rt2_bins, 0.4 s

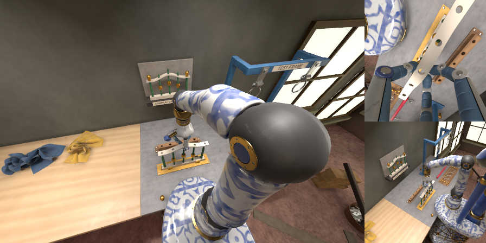R 344 42 212, -10 0 -100, 100 -1 -10, 19, tips 0 -24 146, 11 10 143, -10 10 143. Base. Camera 18 131 729, 67 -17 -72, -24 -97 0

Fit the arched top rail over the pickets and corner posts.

0 128 128 119 129 130 128 246 128 128 128 128 128 128 128 128 128 128 128 128
